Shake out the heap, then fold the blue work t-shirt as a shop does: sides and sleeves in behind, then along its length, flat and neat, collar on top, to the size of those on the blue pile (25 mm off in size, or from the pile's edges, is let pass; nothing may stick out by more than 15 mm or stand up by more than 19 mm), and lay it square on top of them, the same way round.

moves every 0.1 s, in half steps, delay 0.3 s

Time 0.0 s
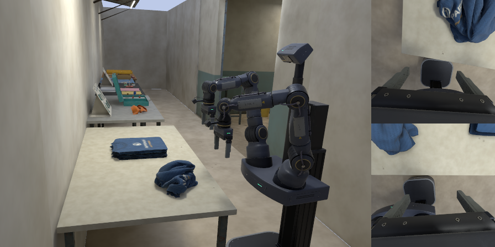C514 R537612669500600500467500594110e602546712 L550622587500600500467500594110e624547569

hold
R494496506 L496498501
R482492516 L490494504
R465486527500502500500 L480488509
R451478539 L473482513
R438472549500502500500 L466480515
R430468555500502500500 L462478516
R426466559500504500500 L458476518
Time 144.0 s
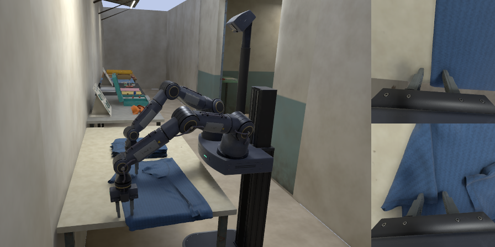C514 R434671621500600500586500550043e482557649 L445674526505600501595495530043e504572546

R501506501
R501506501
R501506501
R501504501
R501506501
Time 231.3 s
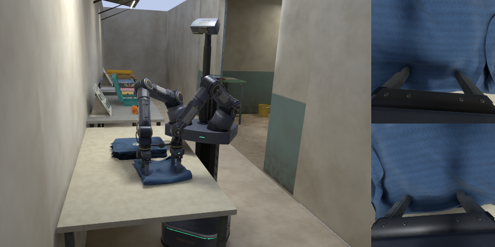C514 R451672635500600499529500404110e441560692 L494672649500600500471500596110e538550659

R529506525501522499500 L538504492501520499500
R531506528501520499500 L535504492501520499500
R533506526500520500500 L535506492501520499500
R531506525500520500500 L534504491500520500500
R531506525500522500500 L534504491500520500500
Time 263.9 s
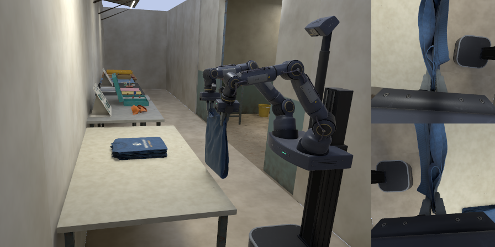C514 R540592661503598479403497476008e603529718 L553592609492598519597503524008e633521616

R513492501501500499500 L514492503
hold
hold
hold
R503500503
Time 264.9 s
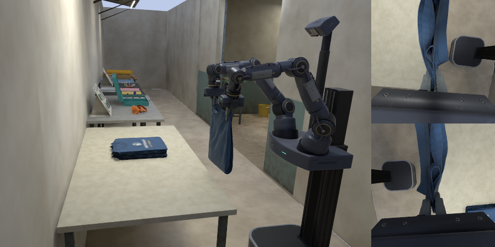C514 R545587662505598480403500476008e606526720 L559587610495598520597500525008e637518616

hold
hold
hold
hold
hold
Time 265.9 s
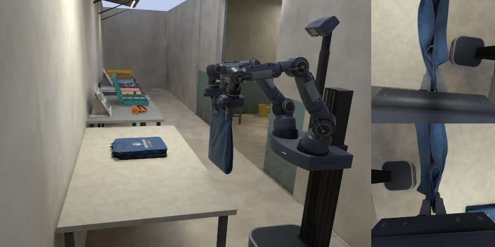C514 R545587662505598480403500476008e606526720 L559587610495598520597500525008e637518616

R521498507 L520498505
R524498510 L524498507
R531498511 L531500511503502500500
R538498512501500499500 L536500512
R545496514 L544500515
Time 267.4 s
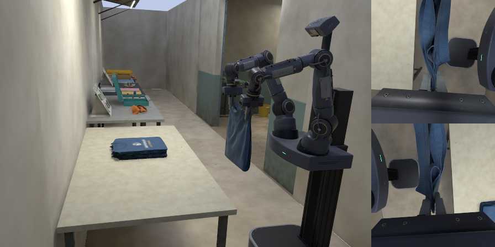C514 R574585672504598482403500477008e629514734 L586587620495597522597500523008e664507611

R570496523 L567500523
R567496520501500499500 L564500520
R563496522 L561500520
R557498519503502500500 L554500519501502499500
R551498516 L550500518
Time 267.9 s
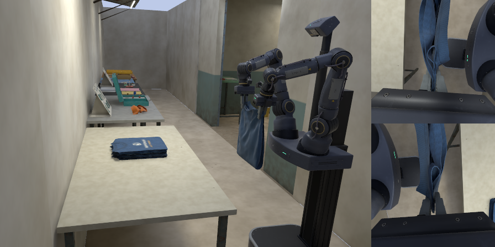C514 R592584678504598483402500478008e646510741 L604587626494597524598500522008e681507600

R545498516 L544500515
R540498514 L540500514
R533498512 L531500511
R527498510501500499500 L527500510
R523498508 L521500507
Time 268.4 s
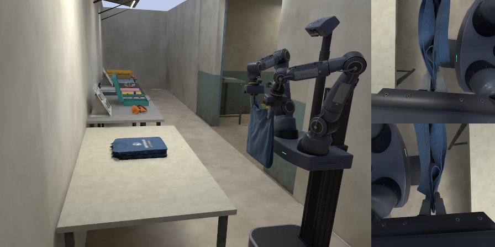C514 R607583683503599484402499479008e659510747 L618587631495597524598500521008e691511588

R517500505 L516500507503500500500
R510500504 L510500504
R506500503 L507500501
R504500501 L504500501
hold
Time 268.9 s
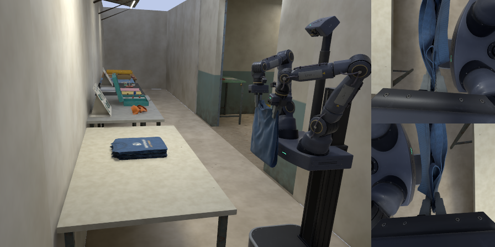C514 R613583686503599485402500479008e666511749 L624587633495597525598500521008e694514583

hold
hold
hold
hold
hold
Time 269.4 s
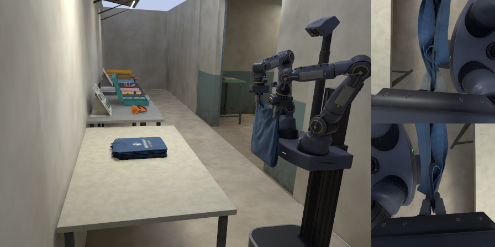C514 R614583686503599485402500479008e666511749 L625587634495597525598500521008e695514582

hold
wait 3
B502498500
B507494500
B513489501
B518485502
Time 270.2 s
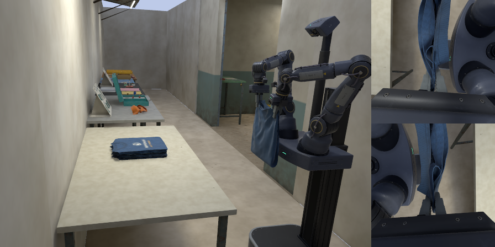C514 R614583686503599485402500479008e666511749 L625587634495597525598500521008e695514582

B523481502
B528476502
B533471502
B537469502
B541466503
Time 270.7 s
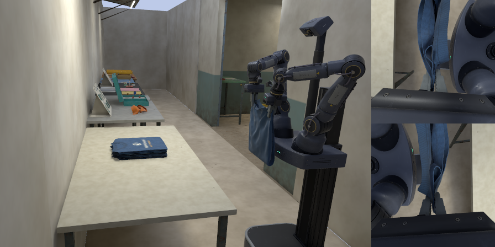C514 R606583690503599485402500479008e658511753 L617587638495597525598500522008e687514586

B545462504
B549459504
B551457503
B553455503
B555453504
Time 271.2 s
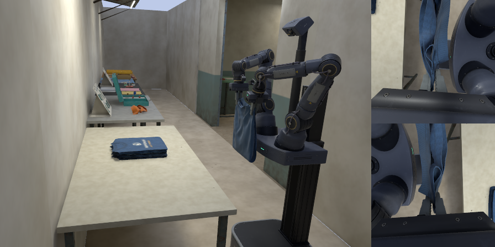C514 R583583701503599485403500478008e634511766 L594587649494597526597500523008e665514598

B556452504
B558451504
B560450505
B558451505
B558451504
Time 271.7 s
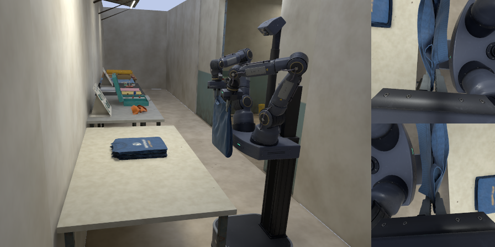C514 R550583717504599485403500477008e601511782 L563587665494597525597500524008e634514615

B557451504
B556453504
B553455504
B552456504
B548459503
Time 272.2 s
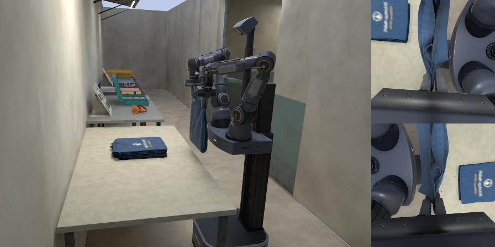C514 R514583734504599485403500475008e564511799 L528587682494597525597500525008e600514633

B545462503
B540466503
B538468503
B532473502
B528477502
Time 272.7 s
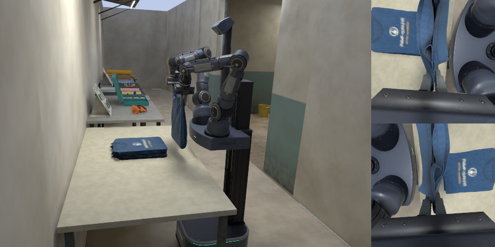C514 R484583747504599485403500474008e533511813 L498587696494597525596500527008e571514648

B523481502
B518485501
B512489501
B507494501
hold
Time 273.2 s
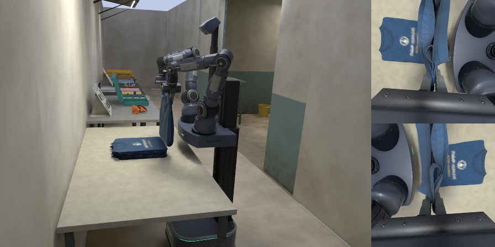C514 R464583755505599485404500473008e513511822 L479587704493597525596500527008e552514657

hold
hold
hold
hold
hold
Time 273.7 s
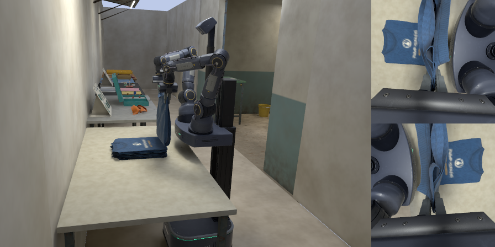C514 R460583757504599485404500473008e508511824 L475587706493597525596500528008e548514659

hold
hold
hold
hold
hold
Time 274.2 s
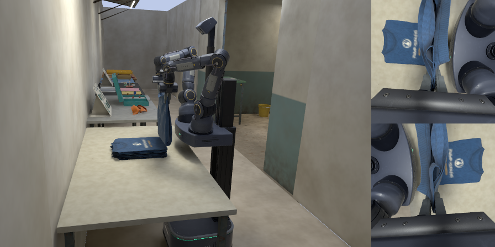C514 R460583757504599485404500473008e508511824 L475587706493597525596500528008e548514659

hold
R500506503 L500506503
R499512504 L499512504500502500500
R499520504 L500520503
R497524503501500499500 L500524500500500497500
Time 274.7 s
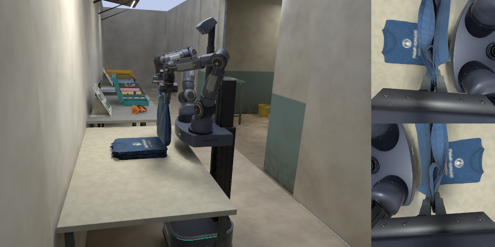C514 R460583757504599485404500473008e508511824 L475587706493597525596500528008e548514659

R497528500501500496500 L499526499501500496500
R493530499501500496500 L491526497501500496500
R484528496501502493500 L484526496503500494500
R476524493503502491500 L477524495503500491500
R472522492503500491500 L473522493501500493500
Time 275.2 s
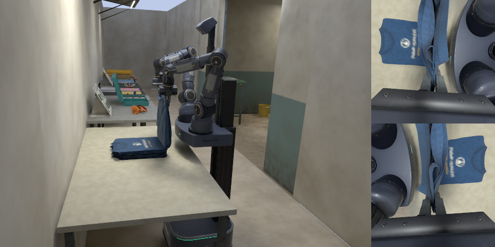C514 R460588758506599485404501473008e507511823 L474591706495597525596498527008e546512662

R473520493501500493500 L473518493501500493500
R472518492500500494500 L474516492501500493500
R470514493501500496500 L472514492503500494500
R470514493503500494500 L472516492501500496500
R472516492503500494500 L472516492501500496500
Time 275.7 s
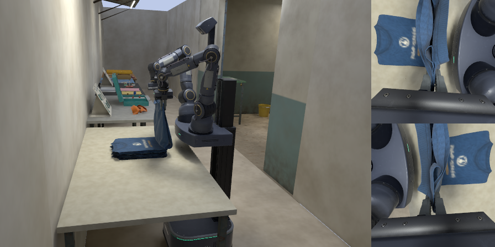C514 R454594756512598487404508473008e496510818 L469597705500596527596492527008e537508672

R472518492501500496500 L473516493501500496500
R472518492501500496500 L474516492503500494500
R472518492501500496500 L474518492
R473520493501500496500 L474518492501498496500
R474520492501500496500 L476518493500500494500
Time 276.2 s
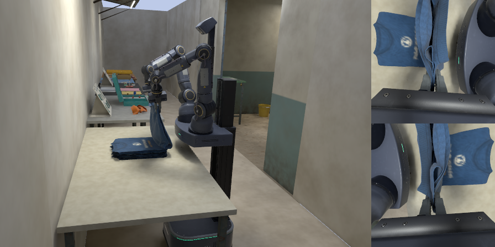C514 R446598754517598489404513473008e485511814 L461601703505596528596487526008e526506681

R473520493501500496500 L476520493500500494500
R474520492501500496500 L476520493501500496500e456508522
R476520493501500496500 L476520493501500496500
R476522493501500496500 L476520493501500496500
R474522492500500497500 L476522493501500496500
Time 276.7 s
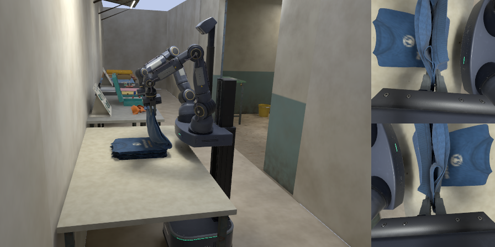C514 R439603752521597490405517474008e475513809 L454606701509595529595483526008e514508686

R474522492500500497500 L477522492501500496500
R476522493501500496500 L479520493501500496500
R476522493503500494500 L477520495501500496500
R477522495501500496500 L477522495501500496500
R477524495500500494500 L477522492501500496500
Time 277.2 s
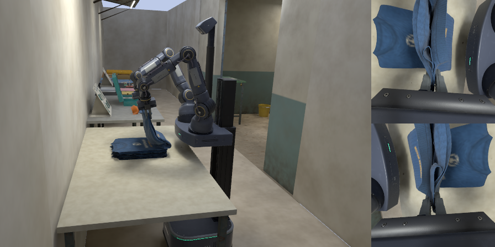C514 R432609750524597491406521474008e466516805 L448611699513594530594478526008e503511690

R477524495500500494500 L479522493501500496500
R479524493503500494500 L479522493503498494500
R479522493503500494500 L480522495503498494500
R479522493501500496500 L482522493501500496500
R482520496501500496500 L483520495501500496500
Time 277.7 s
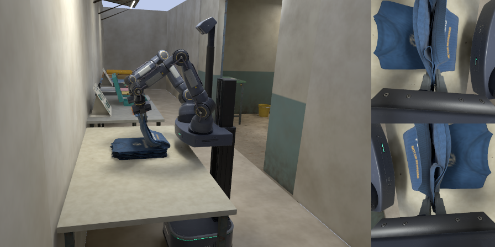C514 R425615748529595492407526474008e457521801 L441617697517593531593474526008e493515691

R486516497 L487514496501500496500
R491512497500500497500 L491510497
hold
hold
hold
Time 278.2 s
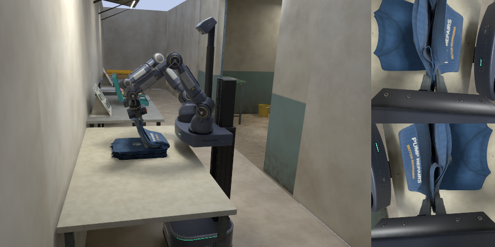C514 R420620747533594493408530474008e450526797 L436622696521592533592470526008e484521691

hold
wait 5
R497504500501500499500 L499504499500500497500
R493508499 L494508497
R489514497501500496500 L490512496501500496500e477518506
R486516497503500494500 L487516496503500494500
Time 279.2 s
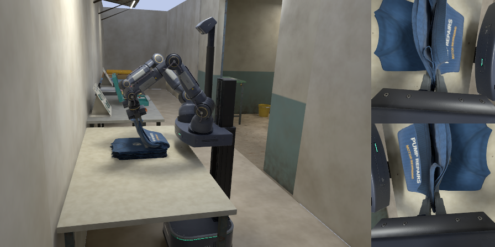C514 R419621746533594493408531474008e449527797 L435623695521592533592470526008e484521691

R482520496501500493500 L483520495501500493500
R480522495501500493500 L482520493503500494500
R480524495501500493500 L482522493503500494500
R480524495503500494500 L482524493501500493500
R480524497503500494500 L482524493501500493500
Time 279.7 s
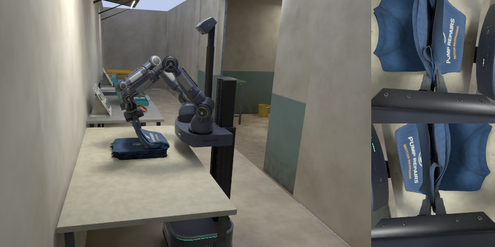C514 R415624746537593494410534475008e445532794 L432626694525591534590465525008e478526692

R480522497501500493500 L482522493501500493500
R482524496501500493500 L482522493501500493500
R480524495503500494500 L482522493503500494500
R479526496503500494500 L482524493503500494500
R480524495501500493500 L482524493501500493500
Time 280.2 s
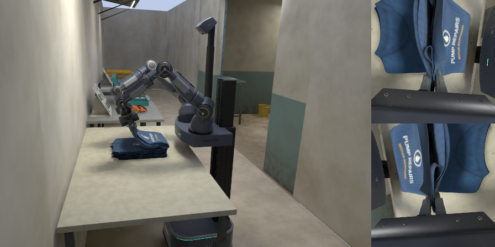C514 R410630744543590496412540475008e438540790 L427632693531588535588460525008e470535690

R482526496501500493500 L483524495501500493500
R482524496503500491500 L483522495503500491500
R482524496 L483524495
R483526495503500494500 L483524495503500494500
R483528495503500494500 L486526495501500493500
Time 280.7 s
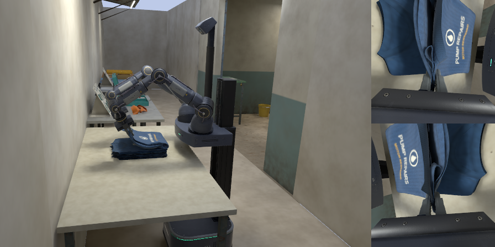C514 R404637743548588497415546476008e432550785 L421638691536586537585454524008e463544688

R483528495501500493500 L484526496501500493500
R484526496500500494500 L486526497503500494500
R486528497501500496500 L487526496501500496500
R487528496501500496500 L487528493501500496500
R487530496501500496500 L487528496501500496500
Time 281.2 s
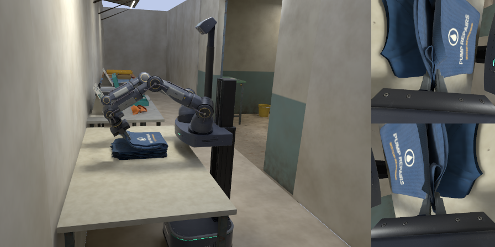C514 R399644741553585499418552477008e428561780 L417645689541583538582448523008e457555686

R487526496 L489526497
R490524499501500499500 L491522497500500497500
R493518499501500499500 L494518497
R496516499 L496514499
hold
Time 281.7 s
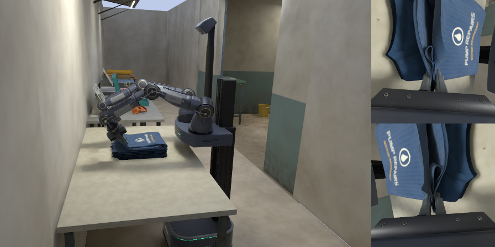C514 R395651740557582499420555477008e425573776 L413651689544581539580445522008e453566684

hold
hold
hold
R500502500500500500505 L499502499500500500504
R499502501500500500511 L499504499500500500511
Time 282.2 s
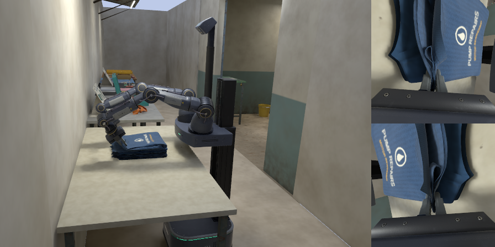C514 R394654740557582500420556478008e425577774 L412654688545580539580444522008e452571683

R497502500 L497504497
R497498500500500500519 L496500499500500500513
R496498499 L496498499
R494498497500500500510 L496498499500500500510
R494498497 L493498499
R494498497500500500511 L493498499501500501511
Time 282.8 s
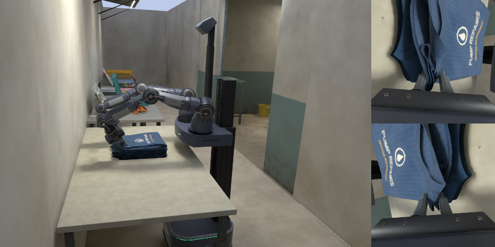C514 R393654740557582500420556478027e425579773 L411655688545580539580444522027e452573683

R493498499 L493498499
R491498497500500500510 L491498497500500500511
R491498497 L491498497
R491500497500500500509 L491498497500500500509
R491498497 L491498497
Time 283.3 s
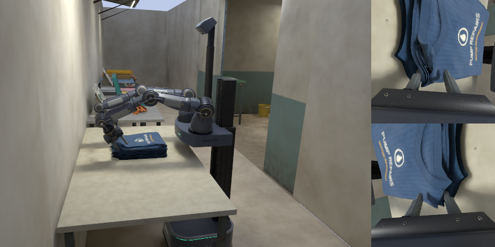C514 R391654739557582500420556478048e425583771 L409654687545580540580444522048e452575682

R494498497500500500507 L491500497499500501507
R499498499 L496500499
R500500500 L496498499
R500500500
hold
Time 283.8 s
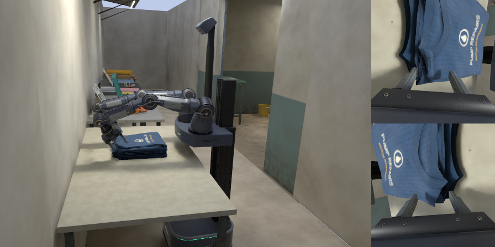C514 R388653738557582500420556478074e426590767 L406653686545580539580444522075e451580681

hold
hold
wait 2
R501498501500500500517 L500498500500500500517
R501496501500500503525 L496496499500500503525
R503494500 L496494499
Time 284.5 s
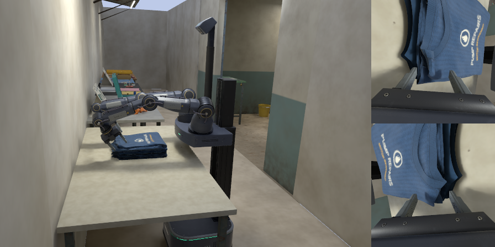C514 R387653738557582500420556478074e426594766 L405653686545580539580444522075e451581681

R503488500499500504500 L497490500499500504500
R501486499497500506500 L499486501499500507500
R500474503497500509500 L500476500497500509500
R500464503496500513500 L500464500497500511500e507442515
R500454500496500516500 L500454500495500514500
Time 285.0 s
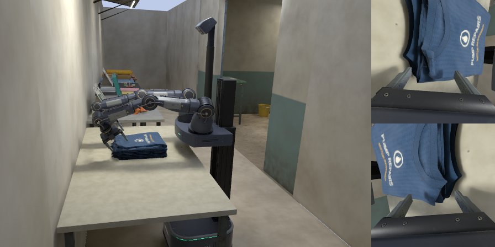C514 R387652738556583499419554477099e426588768 L404652686543581539581446523100e451581680

R507446501496500518500 L506448500495500517500
R517446505496500518500 L514446503496500518500
R528450511495500517500 L528452502496500518500
R540456514495500517500 L538456507495500517500
R548462516496500516500 L548462508495500514500
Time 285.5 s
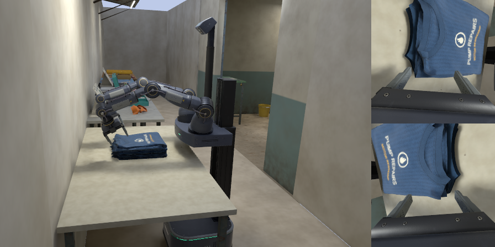C514 R388641738545589497413543476099e427568775 L404641686533587536587457524100e454564684

R553464518495500514500 L551464508495500514500
R553466518495500514500 L552466506496500516500
R554466519496500516500 L554464508496500516500
R554466519497500514500 L554464508495500514500e562432513
R553466521496500513500 L552466509495500514500e562440513
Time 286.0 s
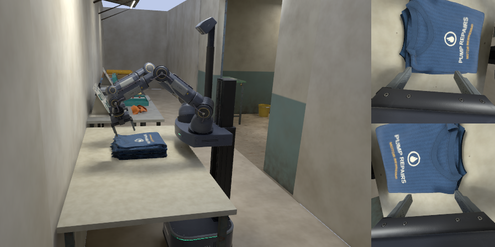C514 R398631742531595492408529474099e436543787 L415631687520592532592471526100e466539688

R551466519495500514500 L551466511497500514500e567444506
R554466519496500516500 L552464509497502514500
R554464519496500516500 L554464508495500514500
R553466518497500514500 L552466506495500514500
R548468516496500513500 L548468508496500513500
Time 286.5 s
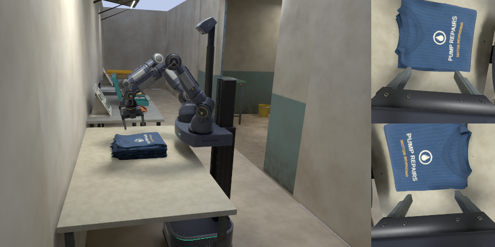C514 R411622747518598488405515474099e450527798 L428622690507595529595485527100e483522690

R544472515497500511500 L544470507496500513500
R534478514497500509500 L535476507497500509500
R526484508499500507500 L524484504499500507500
L513492501
hold
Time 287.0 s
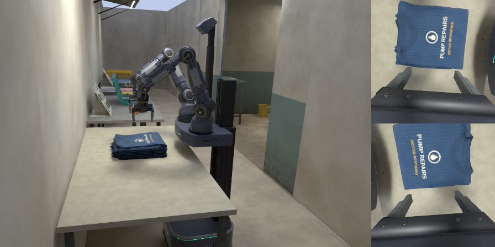C514 R423614752506599486404502474099e467516806 L440614692495597525596498527100e503511688

hold
R501500501
R501502501500500500494 L500502500500500500494
R493508499 L493508499499500499500
R483518495503498500482 L483518497496500499481
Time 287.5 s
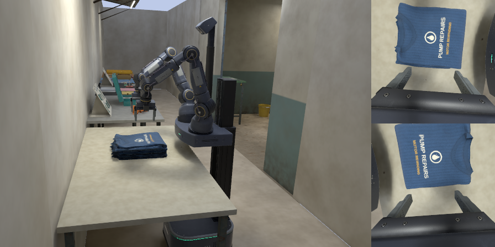C514 R426612752504599485404500474099e471514808 L442612692493597525596500527100e509509687

R469528489 L470530496493500499500
R462536485504500501477 L462538493493500499478
R453544485506502503500 L455544492491500497500e437528531
R447550482507500504482 L450550491489500497483
R446552484506500503500 L449552492489500497500
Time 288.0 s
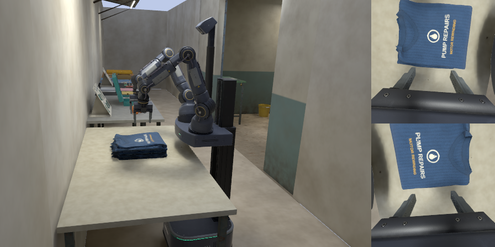C514 R421616751504599487404500473075e467516806 L437616691494597522596500527074e503511689

R447550482506500503483 L449550492490500499483
R447550482506500503500 L449550492490500499500
R447550482506500503483 L448550491489500497482
R447550482507500504500 L448550491489500497500
R447548482507500504487 L449548492487500499487
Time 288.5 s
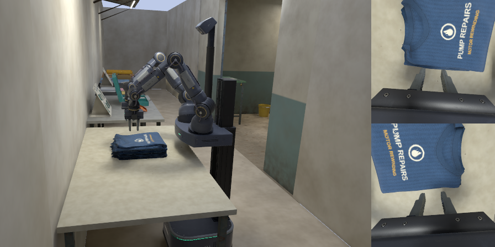C514 R407629746502600492404500473034e453524796 L424629689497599513596500527034e486520696

R450546482506500503500 L452546492490500499500e451554525
R456540485504500501495 L458540495490500499495
R466532489504500501500 L467532496
R477524492 L477524495494500500500
R489524494501500501500 L487524496
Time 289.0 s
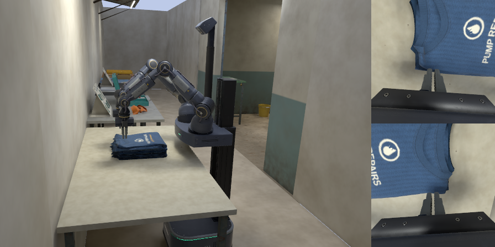C514 R393642742501600498404500473000e441536786 L410642687500600503596499527000e471533701

R496526499 L494526500
R499528501 L499528499
R500528500 L499526499
R500524500 L497524500
R499520499 L497522500
